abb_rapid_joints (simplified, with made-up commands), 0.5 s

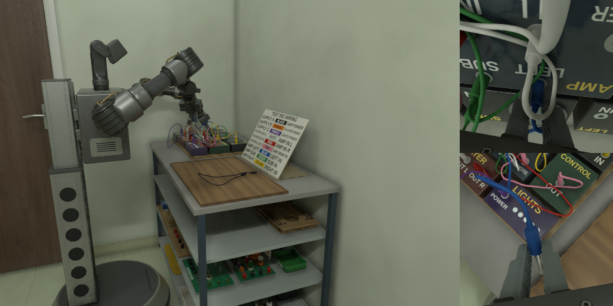R joints 123 -9 -103 90 -51 9 -36, 499 178 223, 28 40 -87, 82 -58 0, 13. L joints 107 53 -120 75 -47 6 106, 688 490 88, 50 -8 -86, 17 99 0, 14. Torso joints 633. Base. Camera 39 -1516 501, 35 90 -26, 93 -36 0
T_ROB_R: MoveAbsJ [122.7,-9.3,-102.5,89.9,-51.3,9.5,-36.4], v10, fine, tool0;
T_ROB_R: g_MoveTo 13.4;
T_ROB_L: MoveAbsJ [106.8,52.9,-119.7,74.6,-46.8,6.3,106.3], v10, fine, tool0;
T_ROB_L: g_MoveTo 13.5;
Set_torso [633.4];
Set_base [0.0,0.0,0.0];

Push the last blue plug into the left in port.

T_ROB_R: MoveAbsJ [122.6,-9.3,-102.6,89.8,-51.2,9.5,-36.5], v10, fine, tool0;
T_ROB_R: g_MoveTo 0.0;
T_ROB_L: MoveAbsJ [107.0,52.4,-119.9,73.9,-47.5,6.9,106.1], v10, fine, tool0;
T_ROB_L: g_MoveTo 28.5;
